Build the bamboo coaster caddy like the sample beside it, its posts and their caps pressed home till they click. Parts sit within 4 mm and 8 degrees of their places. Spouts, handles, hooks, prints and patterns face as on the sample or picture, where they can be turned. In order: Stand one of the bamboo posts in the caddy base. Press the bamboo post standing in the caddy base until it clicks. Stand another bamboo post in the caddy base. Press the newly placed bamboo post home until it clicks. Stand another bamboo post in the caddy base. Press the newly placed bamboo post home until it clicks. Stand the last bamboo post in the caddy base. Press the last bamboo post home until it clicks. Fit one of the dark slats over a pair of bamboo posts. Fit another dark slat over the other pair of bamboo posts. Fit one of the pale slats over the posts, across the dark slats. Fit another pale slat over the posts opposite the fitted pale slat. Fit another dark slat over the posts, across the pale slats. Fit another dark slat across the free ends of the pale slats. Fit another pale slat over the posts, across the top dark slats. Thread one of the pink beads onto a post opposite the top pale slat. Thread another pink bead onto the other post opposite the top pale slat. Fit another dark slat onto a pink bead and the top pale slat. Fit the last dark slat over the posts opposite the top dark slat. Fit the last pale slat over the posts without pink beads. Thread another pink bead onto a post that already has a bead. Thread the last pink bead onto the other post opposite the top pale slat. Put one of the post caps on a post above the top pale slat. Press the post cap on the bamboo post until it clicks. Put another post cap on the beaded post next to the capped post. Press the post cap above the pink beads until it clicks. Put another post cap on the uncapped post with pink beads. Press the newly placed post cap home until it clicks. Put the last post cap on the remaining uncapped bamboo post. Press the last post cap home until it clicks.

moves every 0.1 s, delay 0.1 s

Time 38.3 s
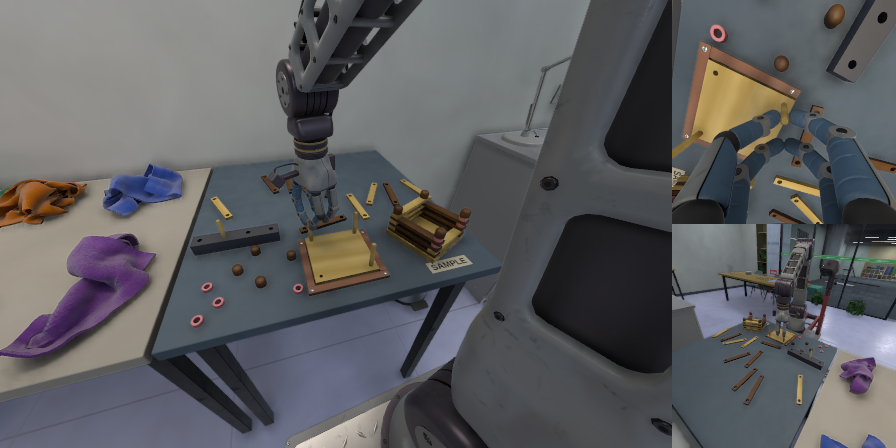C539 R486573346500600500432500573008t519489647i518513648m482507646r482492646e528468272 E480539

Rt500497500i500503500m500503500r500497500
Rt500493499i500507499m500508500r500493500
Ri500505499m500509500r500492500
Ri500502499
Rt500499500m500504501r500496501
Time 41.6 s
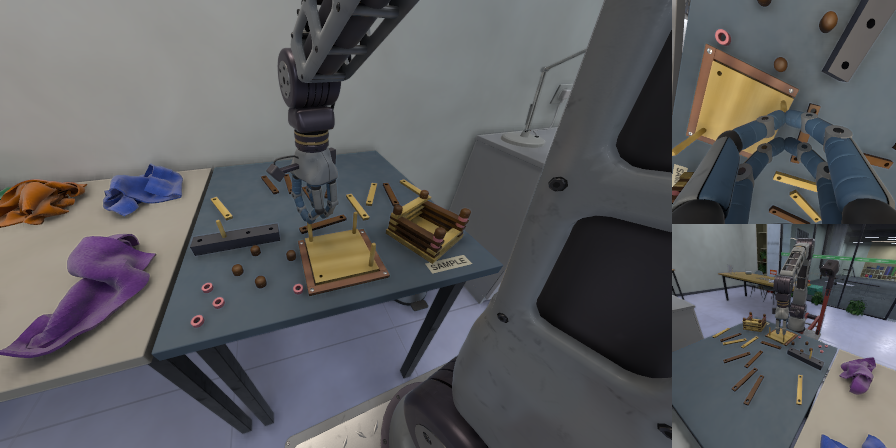C539 R492572353498600499432499573000t519496645i518508646m482506647r482495647e535470278 E480539

R499487500t500499501i500496499m500495497r500505497
R489486500t500491501i500506500m500506499r500494499
R478491500t500486500i500513500m500513499r500486499
R464496500t500487501i500513501m500513500r500486500
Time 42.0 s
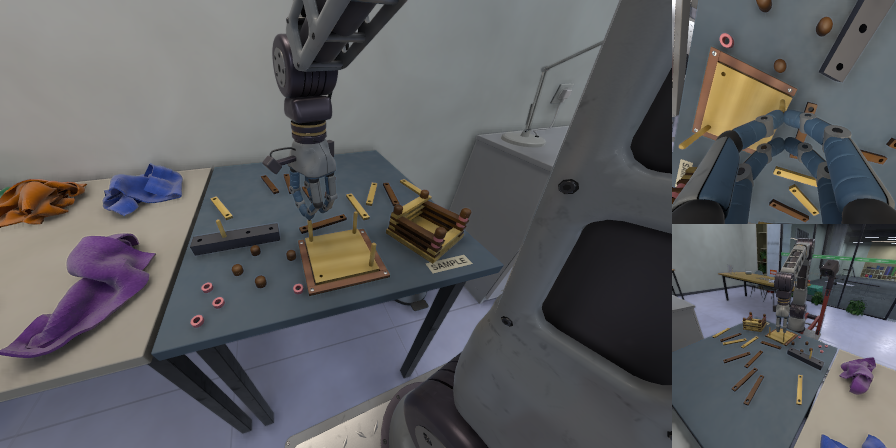C539 R484566346499600499432500573000t519493646i518507646m482507647r482494647e529467271 E480539

R453496500t500492500
R448497499m500505500r500495500
R447497499
R446497500
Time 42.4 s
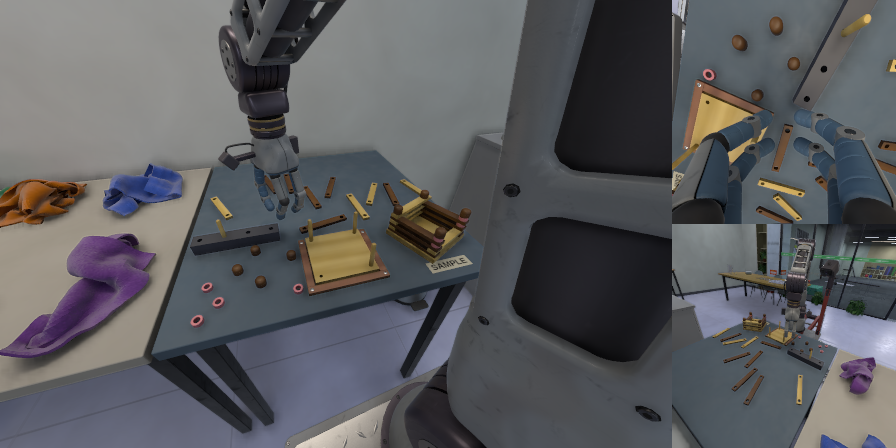C539 R466564345500600500432500573024t519480647i518520647m482519647r482480647e521469277 E480539

R447497500
R452498500
R459500499
R475506500
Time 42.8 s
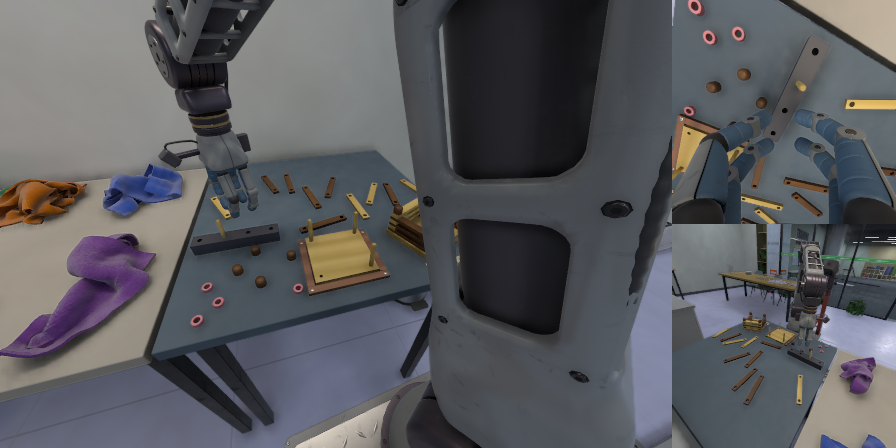C539 R443563345500600500432500573024t519480646i518520647m482520646r482480646e509473284 E480539

R490511500
R498508500
hold
hold
